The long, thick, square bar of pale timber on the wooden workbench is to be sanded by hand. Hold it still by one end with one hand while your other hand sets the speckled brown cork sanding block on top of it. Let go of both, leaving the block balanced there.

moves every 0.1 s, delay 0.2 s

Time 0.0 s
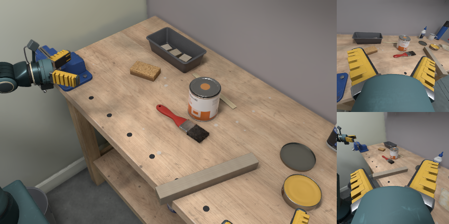C546 R541633312491510599598486510087e475581264 L431652441591512539539500408087e356575388

hold
R497502507499501500500 L501501504
R491505518496503500500 L504504509
R487506524492505500500 L506508516499501502500
R486508524488508500500 L509510523498502504500
R487509521485511501500 L511511527498503506500
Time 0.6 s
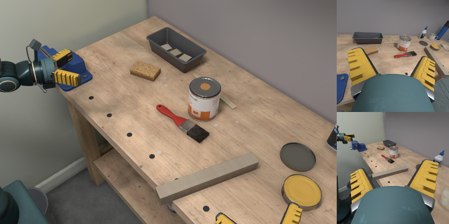C546 R539634317494514599599486508087e473580264 L432654444591512539539500408087e356576390

R487509520484512502500 L513512529497503508500
R486509519485512503500 L514513529496503509500
R485510519486513503500 L515513529497504509500
R484512519487514503500 L515513528497504509500
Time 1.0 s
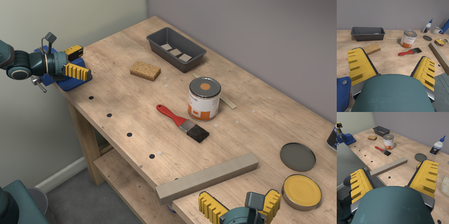C546 R533638327509535593599489495087e462575264 L437659456591523534535500406087e360579399

R482514521488515504500 L515513529497504509500
R481516522490515505500 L515512529497504509500
R480517522491516505500 L516513529497504510500
R479518521491516505500 L517514528498504510500
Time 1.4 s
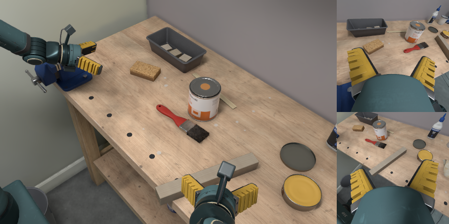C546 R525644336525552582597492476087e452572263 L444664468589536526528500404087e366584407

R479519520491517505500 L517513528498504509500
R482517517493514504500 L514511523498503508500
R486514511495510504500 L511508516499502506500
R489512508497508503500e511503499 L508506512499501504500
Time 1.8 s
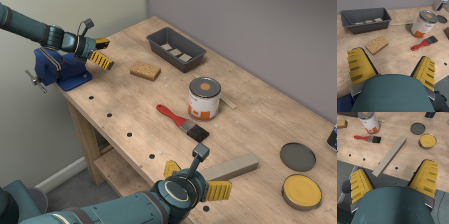C546 R516652345539564566588494454087e449571263 L451670481585550519522500402087e373591416

R491510508498507502500e513503500 L507506511499501504500
R489512511497508503500e514502506 L508507512499502505500
R486518514496512504500 L513510518499503506500
R481524517495516505500 L516515523499504508500
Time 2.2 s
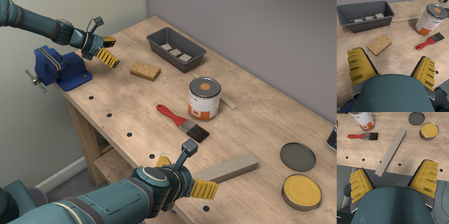C546 R511657349544569558582496443087e453572264 L455673486581556516520500402087e380595420

R479528518496517506500 L518518524499504509500
R479531518496517507500 L519519524499504510500
R481532516496517506500 L519520522499504510500
R483535516497518506500 L518522521499504509500
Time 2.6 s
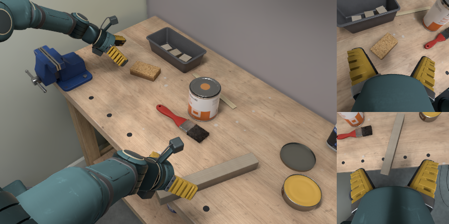C546 R503667356549576543567498426087e461572274 L462680496574566510514500401087e391604425

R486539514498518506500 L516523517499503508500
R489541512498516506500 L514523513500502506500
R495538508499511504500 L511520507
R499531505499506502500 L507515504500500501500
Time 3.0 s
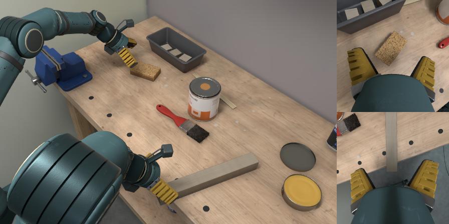C546 R496684363551582526546500411087e473577294 L470689504565576505508499400087e404619430

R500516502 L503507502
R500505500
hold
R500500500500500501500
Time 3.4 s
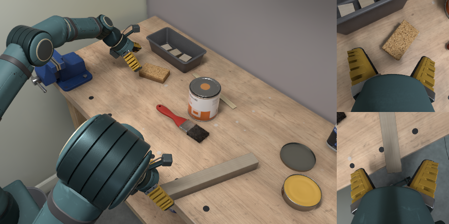C546 R496694365551584520538500407087e480584308 L472695506564577504507500400087e408627432

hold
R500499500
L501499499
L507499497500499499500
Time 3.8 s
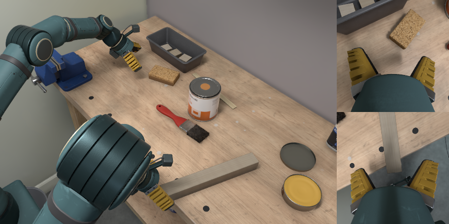C546 R496694365550584520538500407087e480584308 L472695506564577505508500400087e408627432

L514499495499498497500
L521498492497498496500
L525497490497497495500
L523497491498497495500
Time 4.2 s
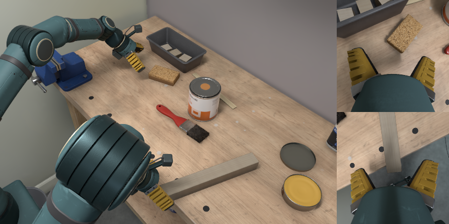C546 R495694365550584521538500407087e480584308 L476694504566575505509498400087e409627432

L518498493498497496500
L509499497
hold
hold
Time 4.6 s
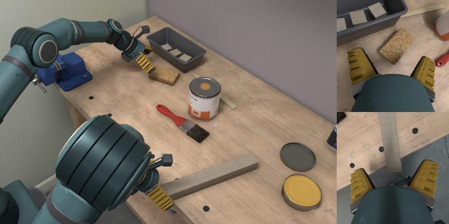C546 R495694365550584521538500408087e480584308 L485693501570571505513494401087e411627430

L510503499499499500500
L521507498497497500500
L528516499496496500500
L528522501496496499500
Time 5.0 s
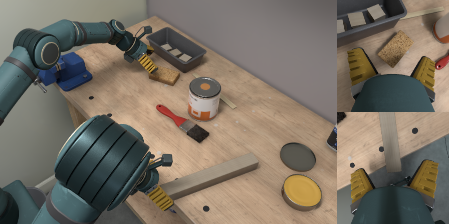C546 R495694365550584521538500407087e480584308 L488694500570571505514493401087e413628430

L521520502
L512514502
L503507497
L496502490
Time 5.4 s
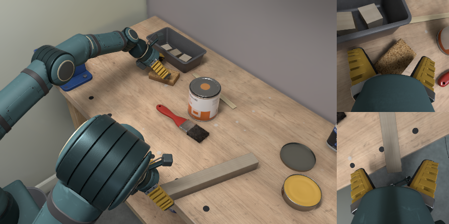C546 R495694365550584521538500408087e480584308 L499703501571571505519488402087e421644430

L490499480
L486499473
L487500472
L488499475
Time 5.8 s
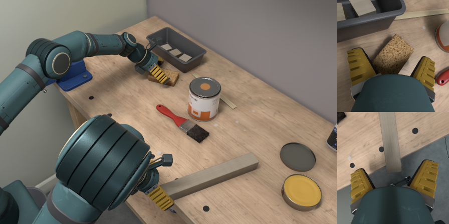C546 R496694365550584521538500407087e480584308 L496703495571570505519488402087e419636429

L492494485500503501500
L495488497501506501500
L496487503503511501500
L495488504505515500500
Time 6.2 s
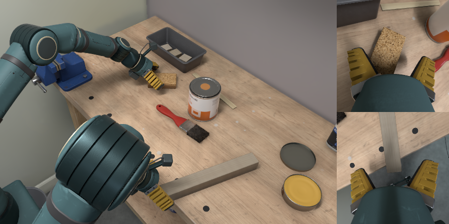C546 R495694365550584521538500407087e480584308 L492701486571571504516489402087e413623428

L493490505505517500500
L493492505505517499500
L493494505504514499500
L494495504503510499500
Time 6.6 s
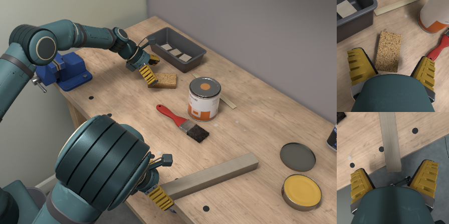C546 R495694365550584521538500408087e480584308 L489696488570571492491497400087e412625429

L497497502
hold
L500500500500500500500
hold
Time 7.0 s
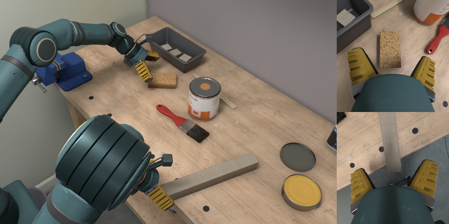C546 R495694365550584521538500408087e480584308 L487694489570570487482500402087e411627431

R500501500 L501501500
R504507501 L508505500500497500500
R509514503 L517510501500494501500
R512519505 L523518501500492501500
R512519505 L523523500500492500500
R509516504 L518520499500494500500
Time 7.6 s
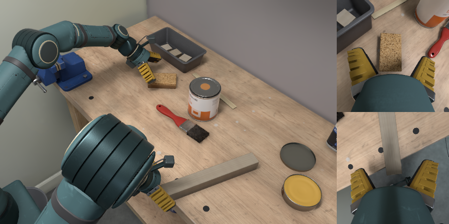C546 R497697365550584520538500408087e482586310 L491697490570571490486500401087e413629430

R507511502 L510513500
R503505501 L504506500
L501502500
hold
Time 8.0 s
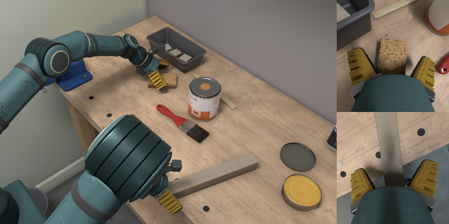C546 R502705367550584520538500407087e487591315 L499705490570571496494500400087e419636429

R500500500500500499460 L500500500500500500462
R500500500500500499460
R500500500500500500460
hold
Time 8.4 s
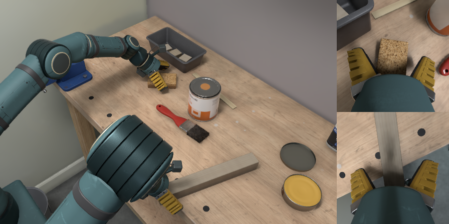C546 R502704367551584520538500407087e487591315 L499705490570571496494500400087e419636429

R500500500500500500460
R500500500500500500478
hold
hold
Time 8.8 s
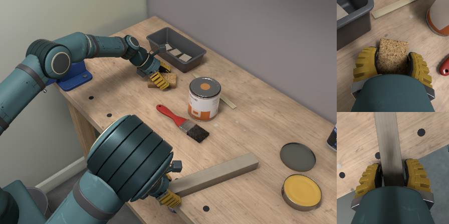C546 R502704367551584520538500407049e487591315 L499705490570571496494500400059e419636429

hold
hold
hold
hold
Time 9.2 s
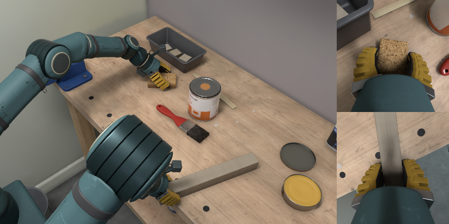C546 R502704367551584521538500407038e487591315 L499705490570571496494500400059e419636429

R501501500500500500492 L501487497
L502473493500501500500
L505460486500504500500
L507454479500507499500
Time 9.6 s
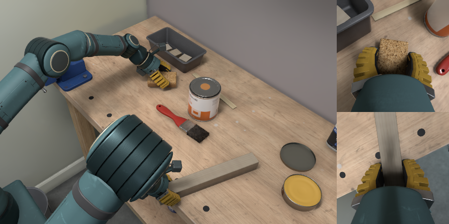C546 R502704367551584521538500407038e487591315 L499701489570571496494500400059e419634429

L509454472500510499500
L511457466499513498500
L513464462499514498500
L514469458499515499500
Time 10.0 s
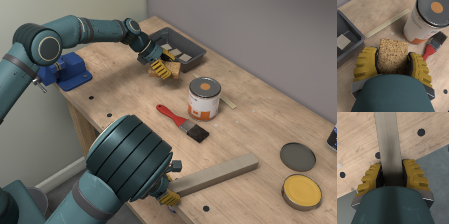C546 R502704367551584521538500407038e487591315 L502682478570570488482501402059e417620424

L515473455499515499500
L516477452499515499500
L517482450499515499500e508486483
L518485449500514499500
